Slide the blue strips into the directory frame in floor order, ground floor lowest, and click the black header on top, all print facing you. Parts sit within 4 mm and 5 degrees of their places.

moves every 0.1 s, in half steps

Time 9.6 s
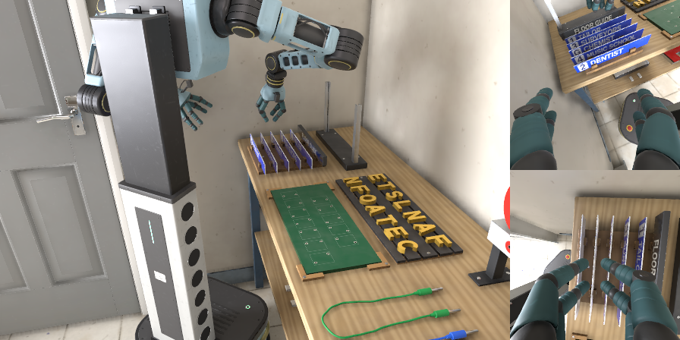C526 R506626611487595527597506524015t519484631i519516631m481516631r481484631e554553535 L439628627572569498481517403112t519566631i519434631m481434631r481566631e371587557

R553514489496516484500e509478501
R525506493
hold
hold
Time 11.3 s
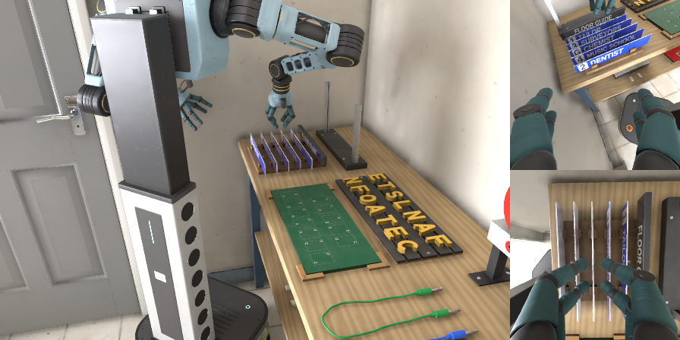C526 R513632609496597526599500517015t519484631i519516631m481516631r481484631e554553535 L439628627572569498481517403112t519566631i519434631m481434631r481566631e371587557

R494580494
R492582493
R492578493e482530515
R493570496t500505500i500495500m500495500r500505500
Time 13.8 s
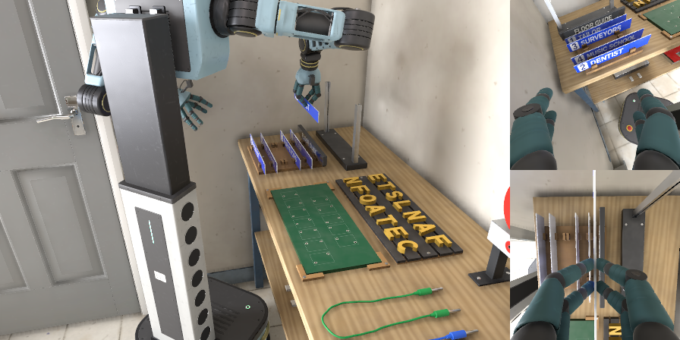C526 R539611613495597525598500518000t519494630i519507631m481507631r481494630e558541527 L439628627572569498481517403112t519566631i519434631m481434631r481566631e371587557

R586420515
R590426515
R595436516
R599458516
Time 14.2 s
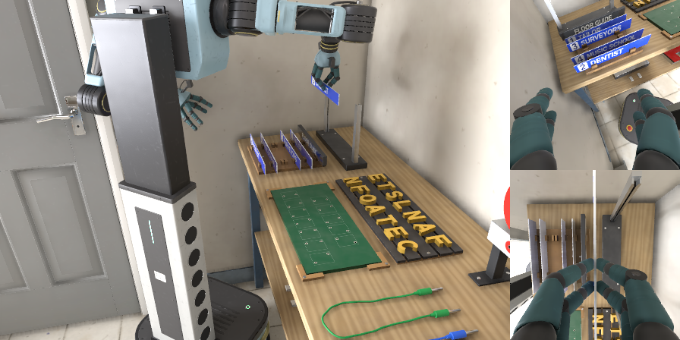C526 R556599616495597525598501518000t519494630i519507631m481507631r481494630e558537526 L439628627572569498481517403112t519566631i519434631m481434631r481566631e371587557

R599478516
R580496514
R557504510
R528504504
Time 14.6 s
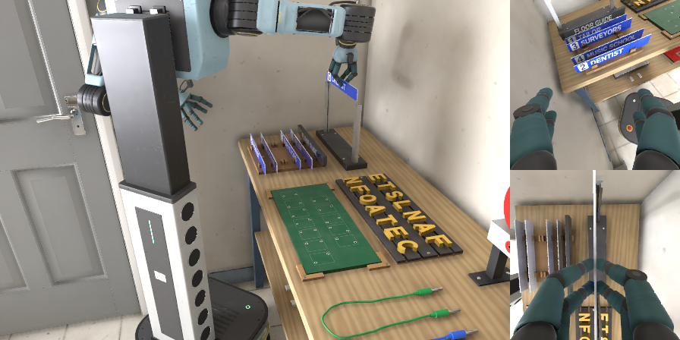C526 R570598619494597525598501518000t519494630i519507631m481507631r481494630e558537530 L439628627572569498481517403112t519566631i519434631m481434631r481566631e371587557

hold
R498498499
hold
hold
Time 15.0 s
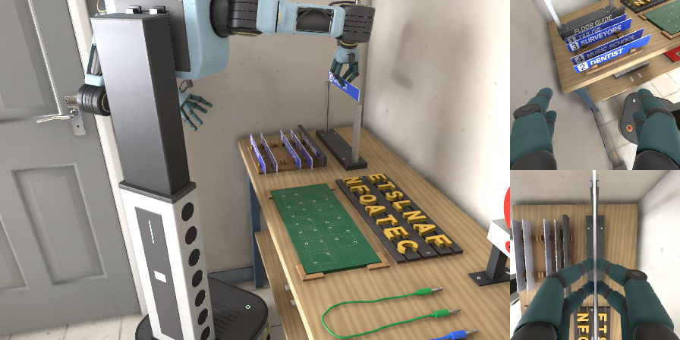C526 R571598619495597525598500518000t519494630i519507631m481507631r481494630e558537530 L439628626572569498481517403112t519566631i519434631m481434631r481566631e371587557

R497508501
R496516502e500498504
R496526502
R496536500
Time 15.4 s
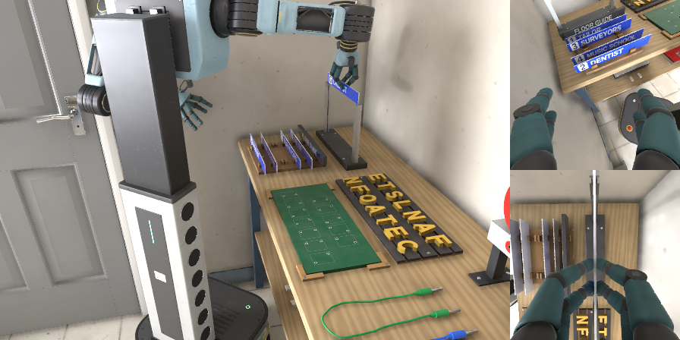C526 R571602619495597525598500518000t519494630i519507631m481507631r481494630e558537531 L439628627572569498481517403112t519566631i519434631m481434631r481566631e371587557

R496558500
R497580498
R498596499
R498600499
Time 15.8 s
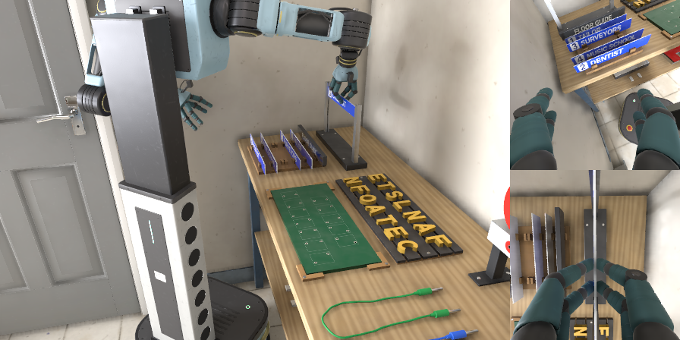C526 R571616619495597525598501518000t519494630i519507631m481507630r481494630e557542533 L439628626572569498481517403112t519566631i519434631m481434631r481566631e371587557

R498602499501502498500
R497602498
R497602498e483540529
R499602497e480540535
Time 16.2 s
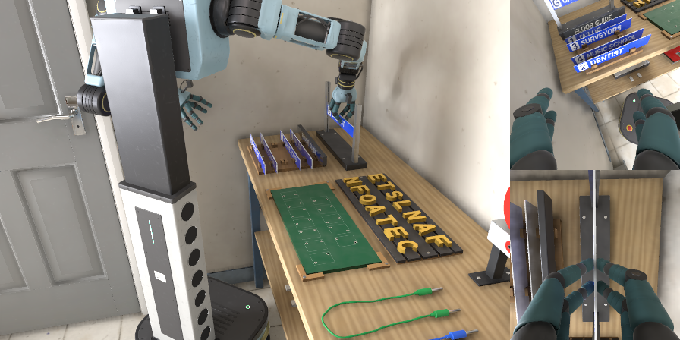C526 R571635619495597525599500517000t519494630i519507631m481507630r481494630e555549538 L439628627572569498481517403112t519566631i519434631m481434631r481566631e371587557

R499600497
R498594499
R498574499
R498550499t500510495i500483491m500483491r500516492
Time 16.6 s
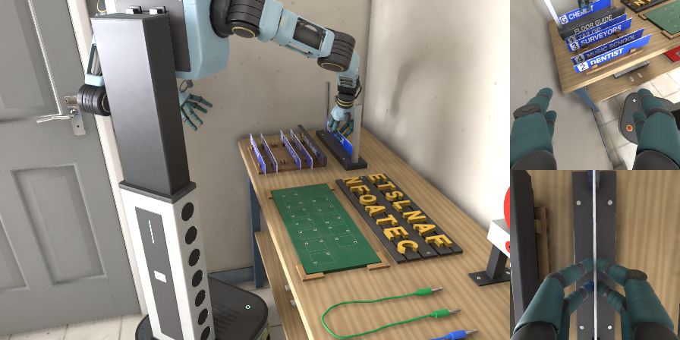C526 R571652619495597525599500517000t519494630i519507631m481507631r481494630e550557544 L439628627572569498481517403112t519566631i519434631m481434631r481566631e371587557

Rt500503498i500494497m500494497r500506497
Rt500499500i500501500m500501500r500499500
Rt500497500i500503500m500503500r500497500
Rt500495500i500505500m500505500r500495500
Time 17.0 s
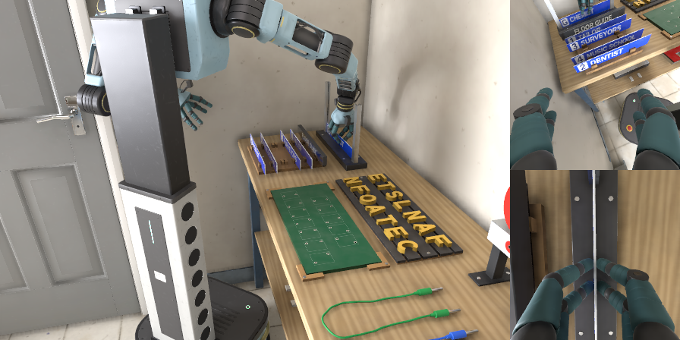C526 R571653619496597526599500517002t519491631i519509631m481509631r481491631e548559545 L439628626572569498481517403112t519566631i519434631m481434631r481566631e371587557

R498498499t500492500i500508500m500508500r500492500
Ri500506500m500506500
Rr500496500
R498494499t500499500
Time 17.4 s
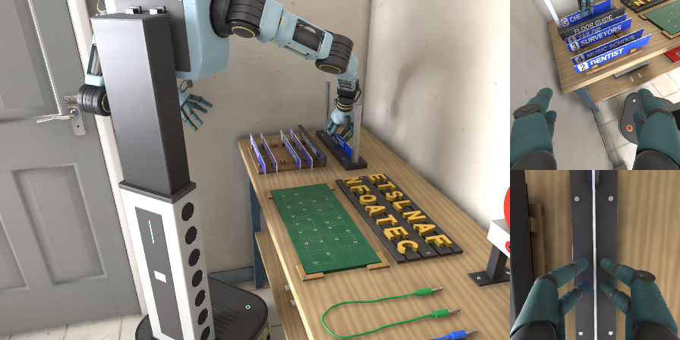C526 R571653619496597526599500517016t519484631i519516631m481516631r481484631e549559545 L439628627572569498481517403112t519566631i519434631m481434631r481566631e371587557

R498482499
R498466499
R497440498
R492422498497500501500
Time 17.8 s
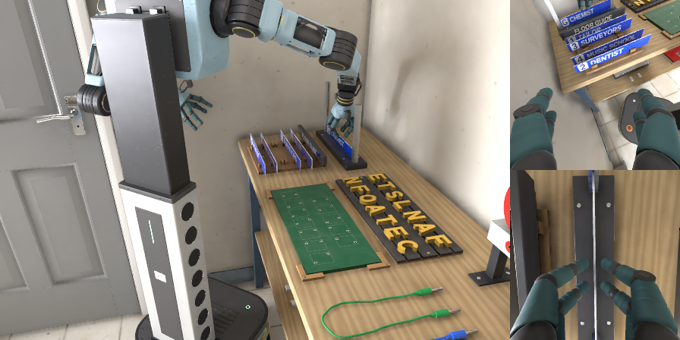C526 R571646619496597526599499517016t519484631i519516631m481516631r481484631e551556543 L439628627572569498481517403112t519566631i519434631m481434631r481566631e371587557

R477424496491498499500
R456442493482498499500
R427466490472498496500e505476519
R408486488466500494500e497486533
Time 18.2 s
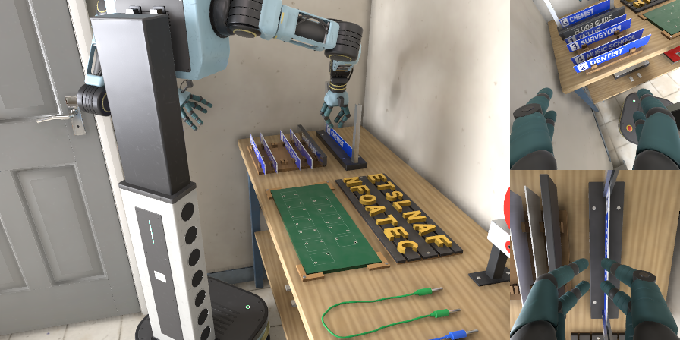C526 R562637618498599514598500518016t519484631i519516631m481516631r481484631e554550540 L439628626572569498481517403112t519566631i519434631m481434631r481566631e371587557

R391504485468500495500e492496534
R383514483476500498500
R384520481485500498500
R392522479
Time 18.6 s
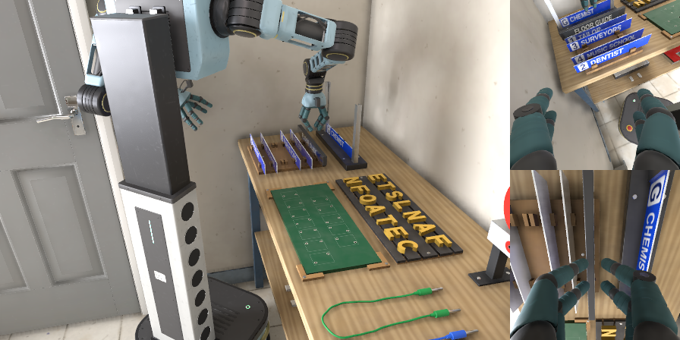C526 R542639614500600501598500518016t519484631i519516631m481516631r481484631e552551546 L439628627572569498481517403112t519566631i519434631m481434631r481566631e371587557

R413520482
R438516487
R466508494
hold
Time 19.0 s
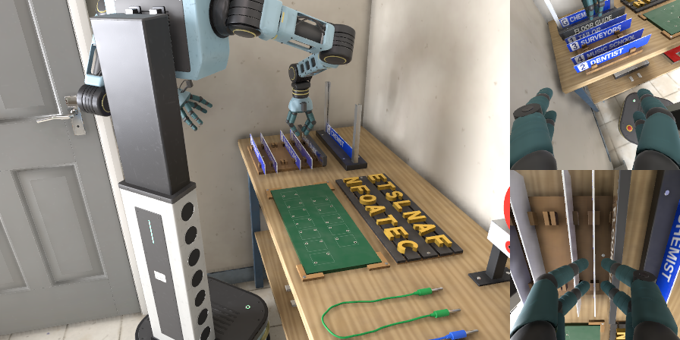C526 R532642613500600500598500518016t519484631i519516631m481516631r481484631e551553547 L439628627572569498481517403112t519566631i519434631m481434631r481566631e371587557

R495500497
hold
hold
R498512499
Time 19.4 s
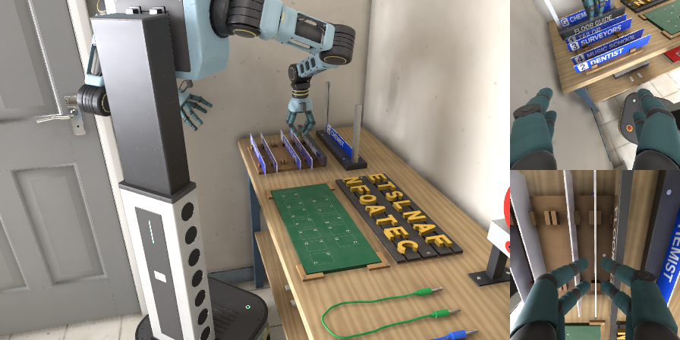C526 R532642612500600500598500518016t519484631i519516631m481516631r481484631e551553546 L439628627572569498481517403112t519566631i519434631m481434631r481566631e371587557

R497526501t500503499i500494498m500494498r500506498
R497544501t500502500i500498500m500498500r500501500
R497554501t500504499i500493498m500494498r500506498
R498550499t500502501i500498501m500498501r500502501e485518514
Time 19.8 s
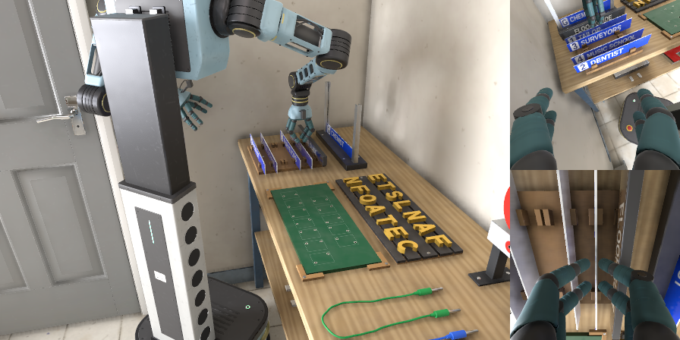C526 R532651613499600500598501518008t519487630i519511630m481512630r481488630e549557548 L439628627572569498481517403112t519566631i519434631m481434631r481566631e371587557

R498536499t500503501i500497501m500497501r500502501
R499520497t500503501i500498501r500502501
Rt500504501i500496501m500496501r500503501
Rt500505500i500496500m500496500r500504500
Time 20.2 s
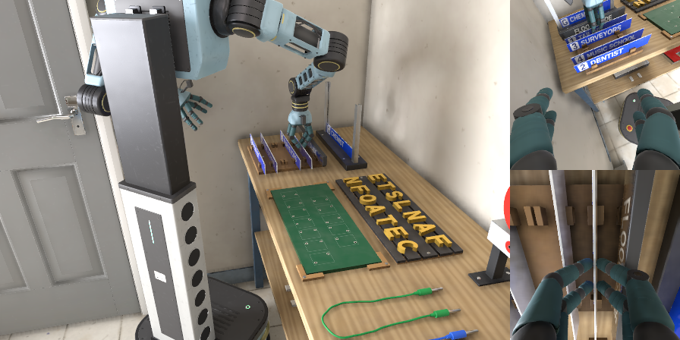C526 R532654612500600500598500518002t519491632i519509631m481509631r481491631e547558550 L439628627572569498481517403112t519566631i519434631m481434631r481566631e371587557

Rt500506500i500495500m500495500r500505500
Rt500502499i500497499m500498499r500502499
R498496499t500507496i500488494m500489494r500510495
R498486499t500513493i500480489m500480489r500519490
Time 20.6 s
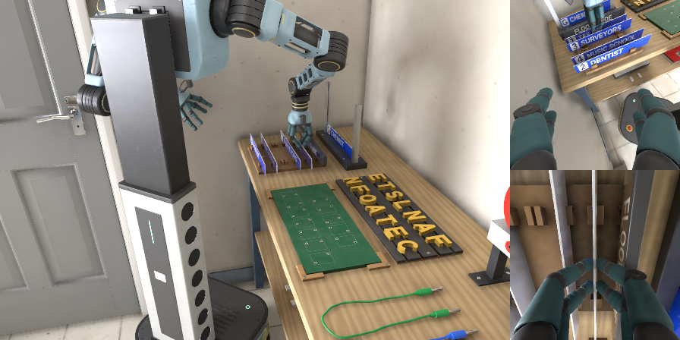C526 R532654612500600500598500518000t519493631i519507631m481507631r481492631e547558550 L439628627572569498481517403112t519566631i519434631m481434631r481566631e371587557

R498468499t500516491i500476485m500476486r500523486
R498438499i500477486m500478487r500522487
R498412499t500515492
R500394500
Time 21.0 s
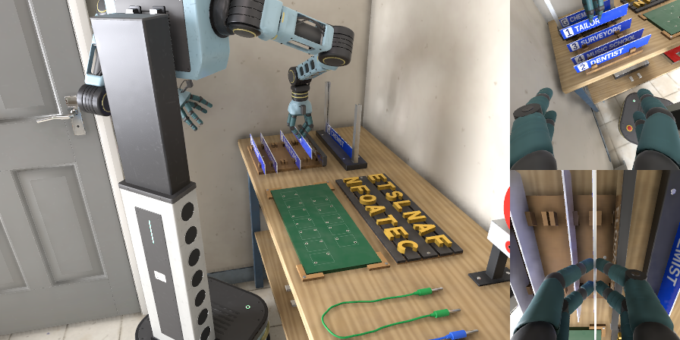C526 R532642613500600500598500518000t519493630i519507631m481506630r481493630e550554547 L439628627572569498481517403112t519566631i519434631m481434631r481566631e371587557

R505388499e525450480
R518386501e523446484
R532388505
R549394508
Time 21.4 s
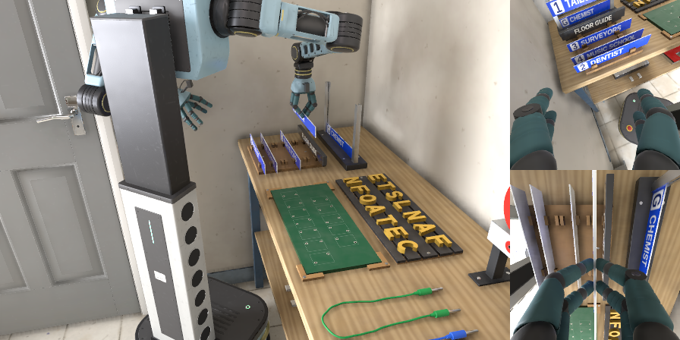C526 R536622613500600501598500518000t519493630i519507631m481506630r481493630e555545543 L439628627572569498481517403112t519566631i519434631m481434631r481566631e371587557

R558398511
R566402510
R569402512
R575408514
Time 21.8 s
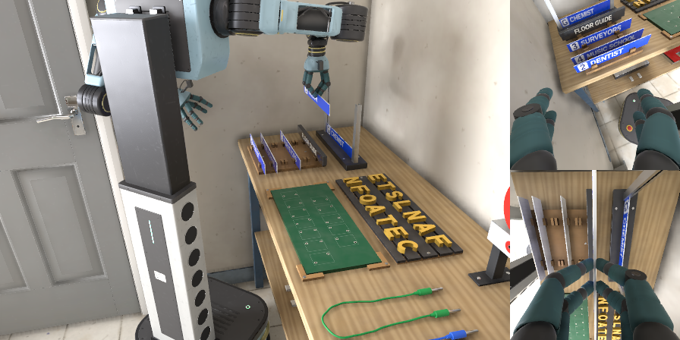C526 R548605615500600500598500518000t519493630i519507631m481506630r481493630e557538540 L439628627572569498481517403112t519566631i519434631m481434631r481566631e371587557

R583420513
R592446516
R595472516
R580492514
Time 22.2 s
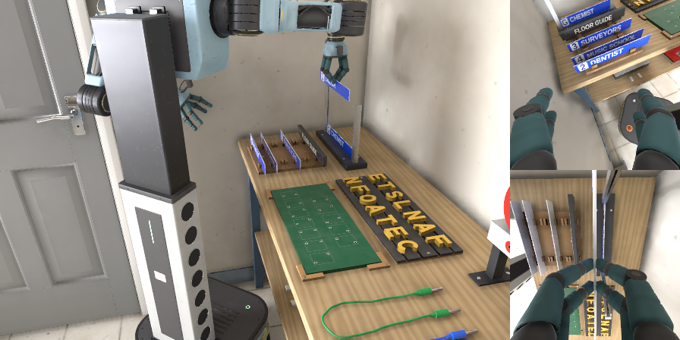C526 R565596618499600500598501518000t519493630i519507631m481506630r481493630e557535542 L439628627572569498481517403112t519566631i519434631m481434631r481566631e371587557

R555502509
R529504505
R509502501
hold
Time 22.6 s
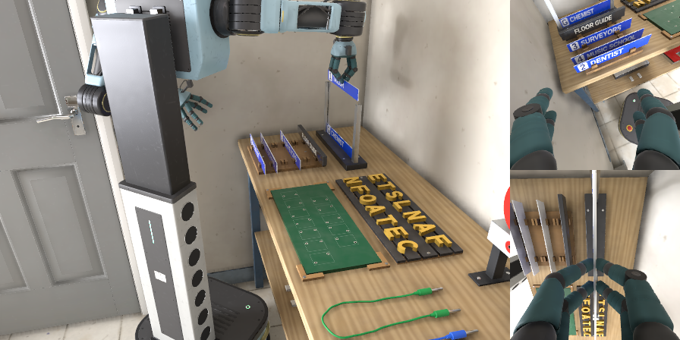C526 R571596619499600500598501518000t519493630i519507631m481506630r481493630e556535544 L439628627572569498481517403112t519566631i519434631m481434631r481566631e371587557

hold
R498498499501500498500
R498500499
R497506501e500496504
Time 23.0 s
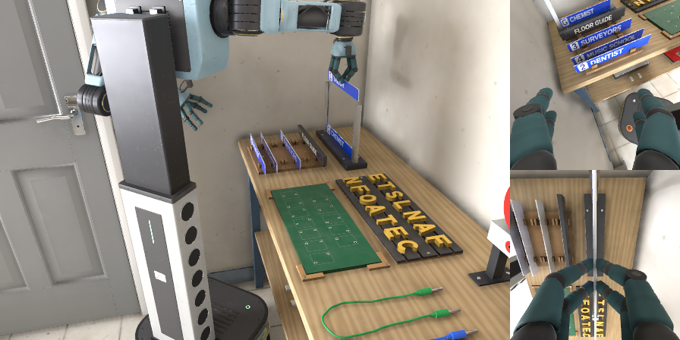C526 R571597619500600500598500518000t519493630i519507631m481506630r481493630e556535544 L439628627572569498481517403112t519566631i519434631m481434631r481566631e371587557

R497514501
R497524501
R498534499
R499556497
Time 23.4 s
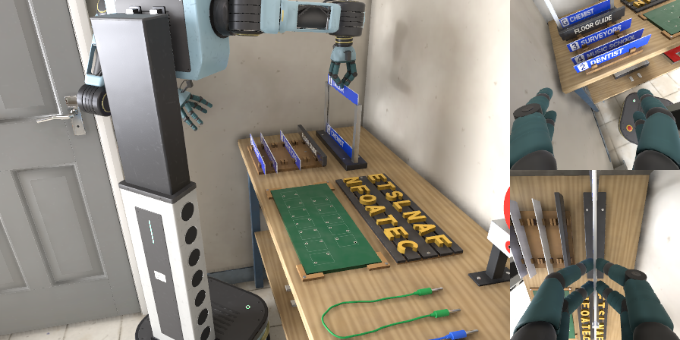C526 R571602620500600500598500518000t519493630i519506631m481506630r481493630e556536545 L439628627572569498481517403112t519566631i519434631m481434631r481566631e371587557

R498576499
R498594499
R498600499
R499602497
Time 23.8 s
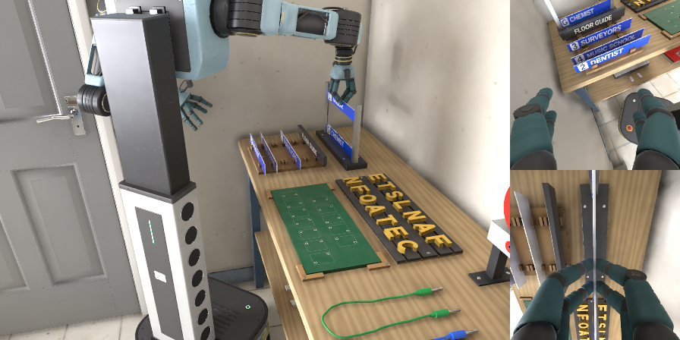C526 R571619620500600500598500518000t519493630i519507631m481507630r481493630e554542547 L439628627572569498481517403112t519566631i519434631m481434631r481566631e371587557

R498602499e479538527
R498602499
R498596499
R499576497
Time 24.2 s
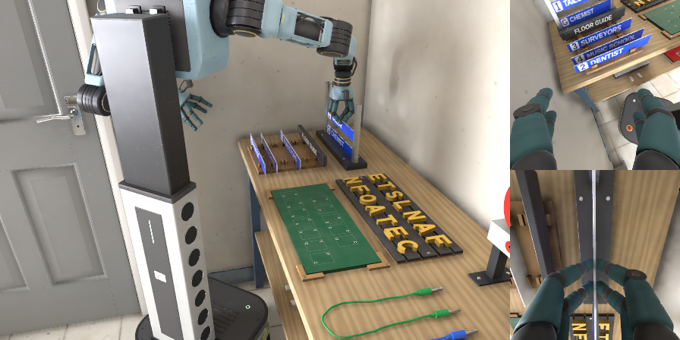C526 R571637620500600500598500518000t519493630i519507631m481506630r481493630e550550553 L439628627572569498481517403112t519566631i519434631m481434631r481566631e371587557

R498552499t500511495i500482490m500483491r500517491
Rt500504498i500494497m500494497r500506497
R498506499t500499500i500501500m500501500r500499500
Rt500497500i500503500m500503500r500497500
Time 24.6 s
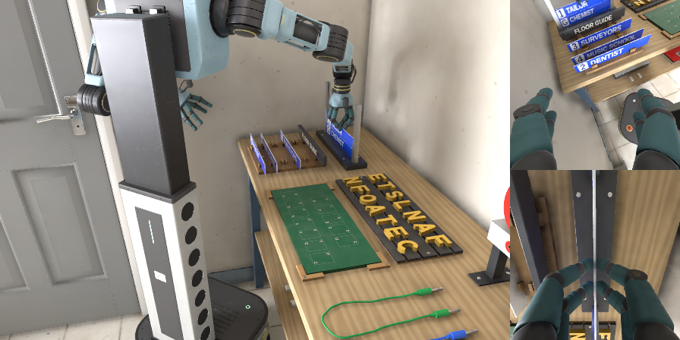C526 R571642620500600500598500518000t519492631i519508631m481508631r481492631e547553555 L439628627572569498481517403112t519566631i519434631m481434631r481566631e371587557

Rt500495500i500505500m500505500r500495500
Rt500492500i500508500m500508500r500492500
Rt500494500i500506500m500506500r500494500
hold
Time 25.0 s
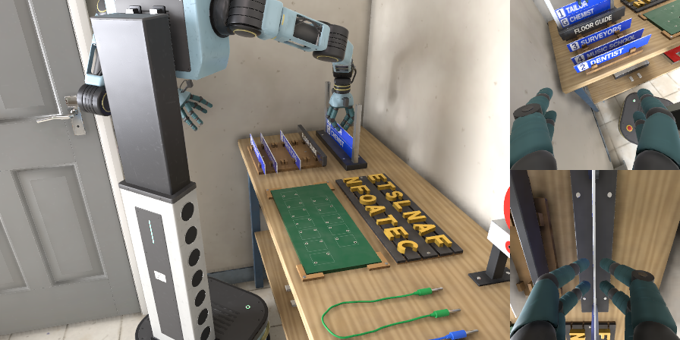C526 R571642620500600500598500518014t519484631i519515631m481515631r481485631e547553555 L439628627572569498481517403112t519566631i519434631m481434631r481566631e371587557

R498494496
R498482496
R497466498
R486448496504500500500
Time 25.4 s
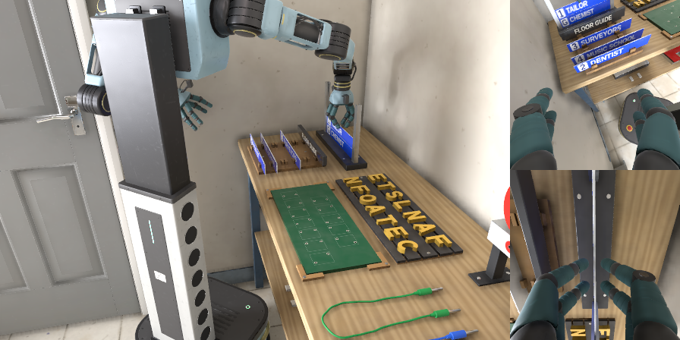C526 R571638620500600501598500518015t519484631i519516631m481516631r481484631e549552553 L439628627572569498481517403112t519566631i519434631m481434631r481566631e371587557

R470438492511500502500
R446452485520500505500
R424474479528500507500
R401496475531500506500e521490420
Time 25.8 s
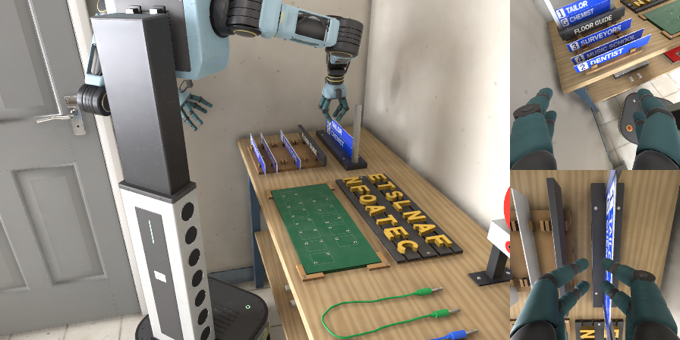C526 R561631617498599514598499518015t519484631i519516631m481516631r481484631e554548541 L439628626572569498481517403112t519566631i519434631m481434631r481566631e371587557

R386506473528500507500e513494434
R376514474519500507500
R373520475511500504500
R375522476
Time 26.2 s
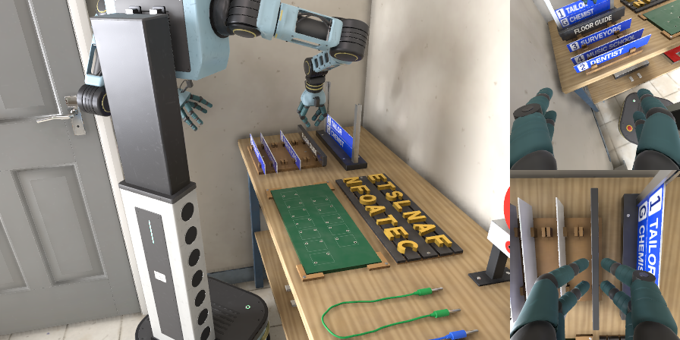C526 R539634613497597525598499517015t519484631i519516631m481516631r481484631e556548532 L439628626572569498481517403112t519566631i519434631m481434631r481566631e371587557

R377524477
R377524477
R377524477
R377522477e483534529
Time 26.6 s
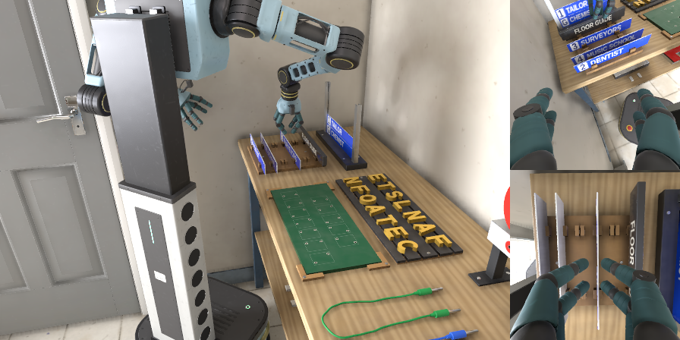C526 R517638609496597525598499517015t519484631i519516631m481516631r481484631e554553534 L439628627572569498481517403112t519566631i519434631m481434631r481566631e371587557

R379522478e478538534
R381522477e474540536
R389522480
R411516483
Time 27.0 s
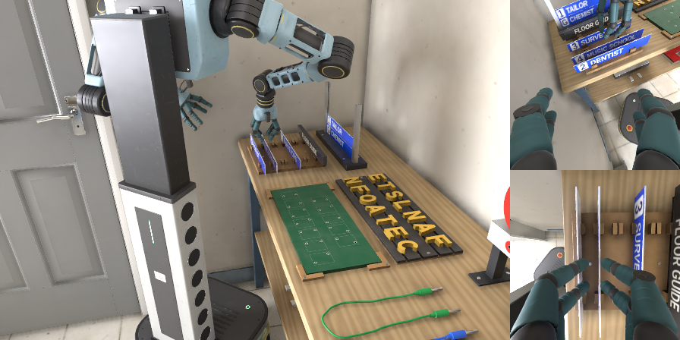C526 R497642606496597525598499517015t519484631i519516631m481516631r481484631e549561540 L439628627572569498481517403112t519566631i519434631m481434631r481566631e371587557

R438510487
R466506492
hold
R497500498
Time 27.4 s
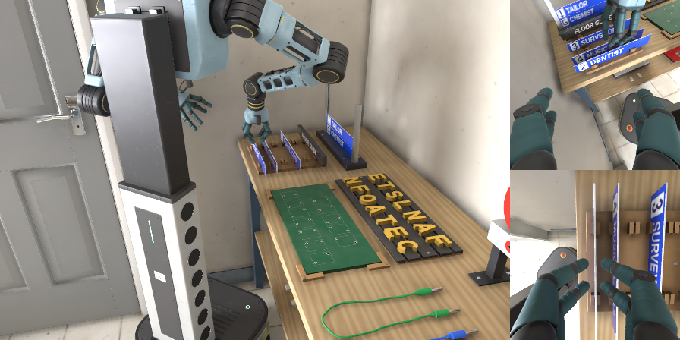C526 R491644604496597525598500517015t519484631i519516631m481516631r481484631e546565543 L439628627572569498481517403112t519566631i519434631m481434631r481566631e371587557

hold
hold
hold
R498512499
R498526499
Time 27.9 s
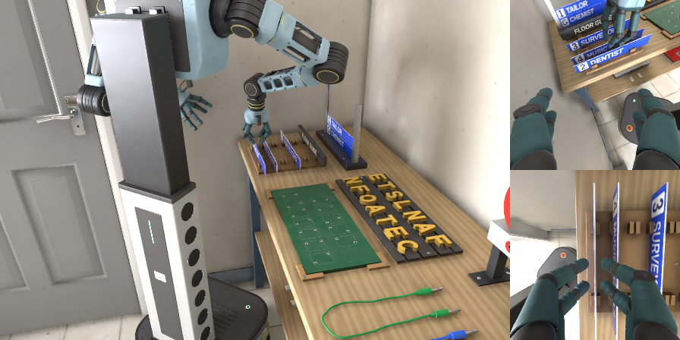C526 R491645605496597525598500517015t519484631i519516631m481516631r481484631e546565543 L439628627572569498481517403112t519566631i519434631m481434631r481566631e371587557

R498546499
R500556500502500501500t500504500i500495500m500496500r500504500
R499552497
R499538497t500504500i500495500m500496500
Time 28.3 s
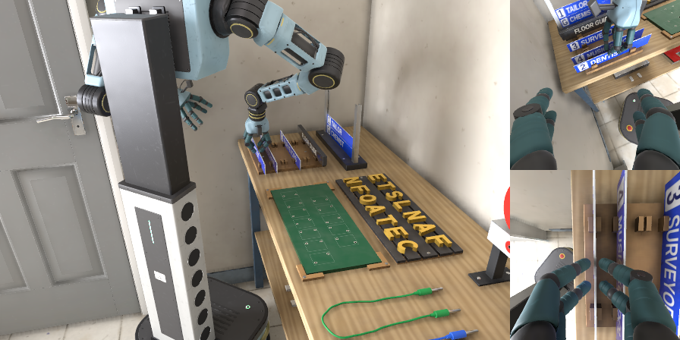C526 R491654605495597526598500517008t519487631i519512631m481513631r481487631e543568543 L439628627572569498481517403112t519566631i519434631m481434631r481566631e371587557

R499520497t500504500i500495500m500496500r500504500
Rt500504500i500495500m500496500r500504500
Rt500504500i500495500m500496500r500504500
Rt500504500i500495500m500496500r500504500
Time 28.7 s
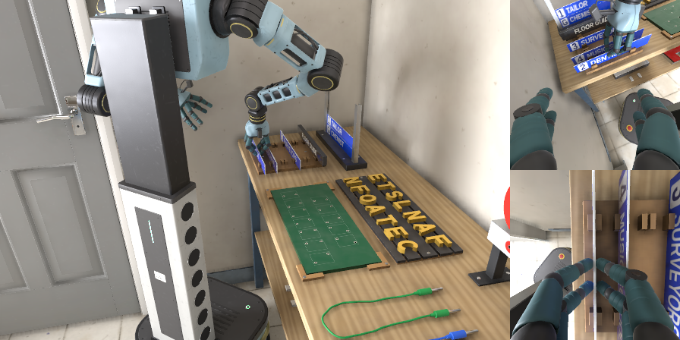C526 R491656605495596526598500517000t519491631i519508632m481509631r481491631e543569543 L439628627572569498481517403112t519566631i519434631m481434631r481566631e371587557

Rt500499500i500500499m500496500r500504500
Rt500502499i500495498m500497499r500503499
Rt500509496i500486493m500488494r500511494
R498498499t500515493i500478488m500480489r500520489
R498484499t500516492i500476486m500478487r500522487e506488506
